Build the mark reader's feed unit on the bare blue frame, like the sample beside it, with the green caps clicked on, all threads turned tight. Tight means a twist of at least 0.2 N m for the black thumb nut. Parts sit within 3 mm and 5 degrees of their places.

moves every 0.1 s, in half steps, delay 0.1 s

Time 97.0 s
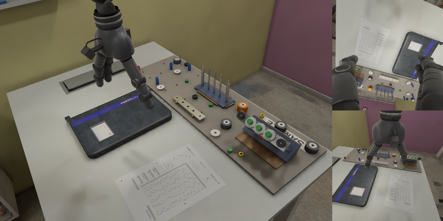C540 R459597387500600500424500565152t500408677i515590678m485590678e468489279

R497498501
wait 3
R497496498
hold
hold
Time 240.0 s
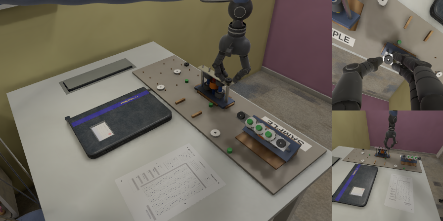C540 R547638459497600502406496534023t500476677i515522678m485522678e512519361

R496496503499406497500
R496494503500408500500
R498498499500410500500
R498498499500408500500
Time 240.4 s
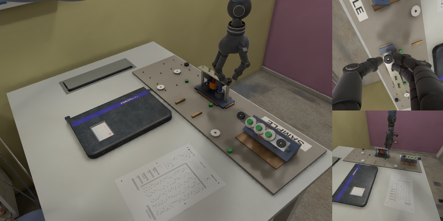C540 R547638460497600499406497465023t500476677i515522678m485522678e512518364

R496496500498404499500
R495496502498404499500
R495496502500404500500e500492515
R494496499500404500500
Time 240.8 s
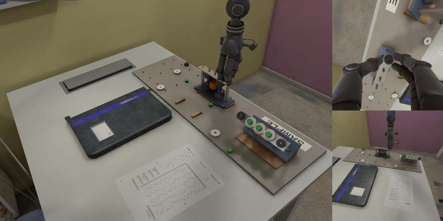C540 R547638460499600497455497411023t500476677i515522678m485522678e512516366

R494494499500404500500
R495496497500404500500
R496496498500404500500
R496496498500404500500
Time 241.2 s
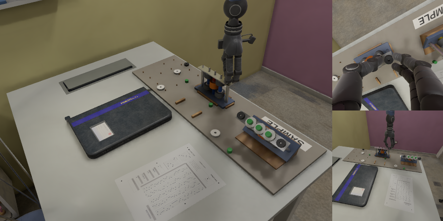C540 R546638460501600497527497404023t500476677i515522678m485522678e512516365

R495498497500404500500
R495502497500404500500e501494503
R495502497500420500500
R496498498500458500500
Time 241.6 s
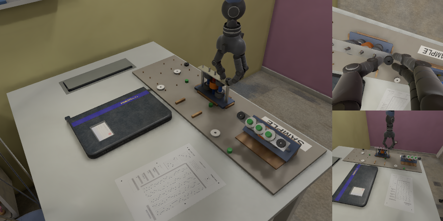C540 R546639460502600499582497443023t500476677i515522678m485522678e512515364

hold
hold
Rt500503500i500498500m500497500
Rt500505500i500496500m500495500
Rt500505500i500496500m500495500
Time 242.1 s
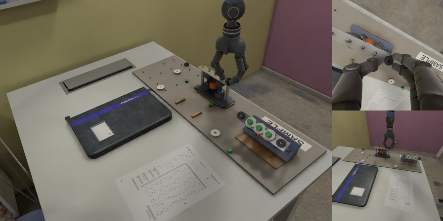C540 R546639460502600499585497448021t500478677i515521678m485521678e512515364

Rt500505500i500496500m500494500
Rt500499500i500496501m500500499
Rt500502499i500499500m500497499
Rt500506498i500497499m500495498
Rt500509497i500496498m500493498
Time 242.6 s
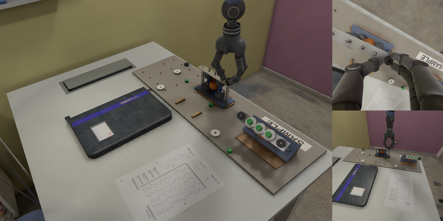C540 R546639460502600499585497447016t500480677i515518678m485519678e512515364

R496494498501502498500
R498494499501534498500i500496498m500493498
R500496500500572500500
R500496500500592500500t500508497i500496498e501502521
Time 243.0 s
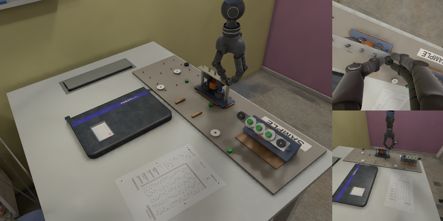C540 R546639460502600498568497427014t500481677i515517678m485518678e512515365

R500496500500596500500t500509496i500495498m500492497
R498496499500596500500t500510496i500494498m500491497
R499496497500596500500
R499496497501596498500
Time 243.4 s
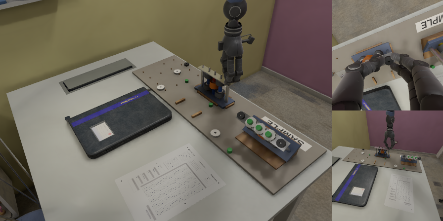C540 R546639460500600497501497400013t500482676i515517677m485518678e512516366

R499496497501596498500e497506505
R499494497502596501500
R497496496502596501500
R497496496500596500500
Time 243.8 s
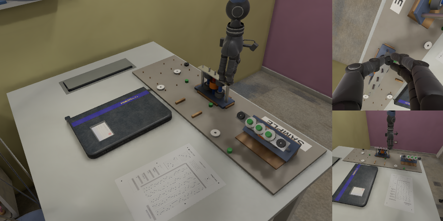C540 R547639460498600498433498426013t500482676i515517677m485518678e512518365

R497496496500596500500e500502504
R496496498500594500500
R496494498500592500500
R495494497501592498500
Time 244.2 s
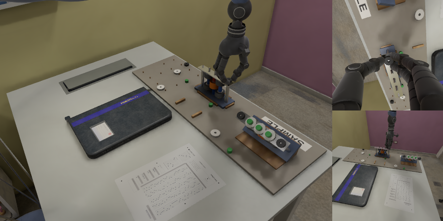C540 R547639459497600500401497489013t500482676i515517677m485518678e512518364

R495496497501592498500
R495496497502592501500
R495494497502592501500
R495494497500592500500e500500500
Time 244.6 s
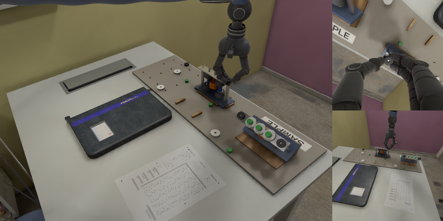C540 R547639459498600502418497557013t500481676i515516677m485517678e512520360

R494496499500592500500
R494494499502592501500
R494496499503592499500
R494496499500592500500
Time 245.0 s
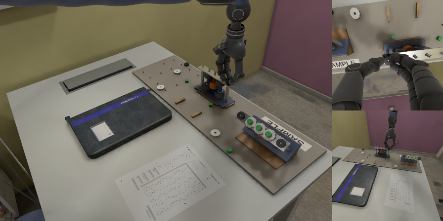C540 R546639459500600503474497597013t500481676i515516677m485517678e512520358

R496496500500592500500
R496496500500592500500e499500506
R494496499500592500500
R495496502501592498500
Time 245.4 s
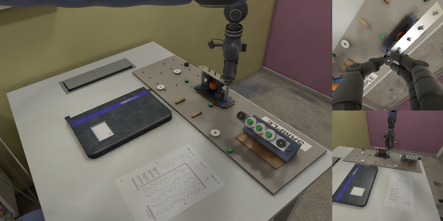C540 R546639459501600503544497590013t500481676i515516677m485517678e512520359

R495496502501592498500
R496496500502592501500
R496496500502592501500
R495496502500584500500e500502515
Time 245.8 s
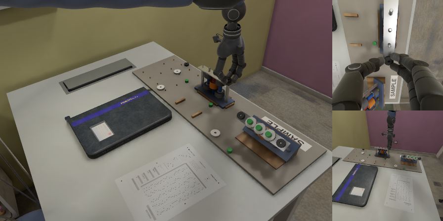C540 R546639459503600502592497540013t500481676i515516677m485517678e512522359

R496496500500548500500
R496496500500514500500
R496496498
Rt500508497i500496498m500492497
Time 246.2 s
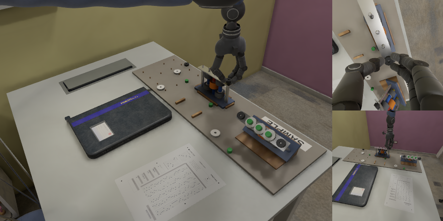C540 R546639459503600501598497519013t500482676i515517677m485518678e512521360

Rt500506498i500497499m500494498
R498494499t500502500i500499500m500498500
R498492499501492498500t500499500i500501500m500501500
R496490498501458498500t500498500i500502500m500502500
R497488496500424500500t500497500i500503500m500504500
R500490496500410500500t500497500i500503500
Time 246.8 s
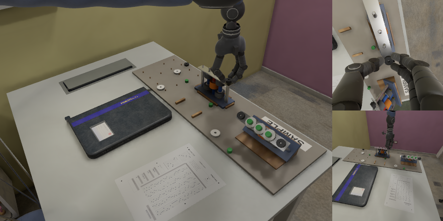C540 R545638459503600502591496541017t500480677i515518677m485520679e512521358

R500494496500408500500i500502500
R499496497500410500500
R501496498500410500500i500501500m500500499e501494507
R501496498498408499500
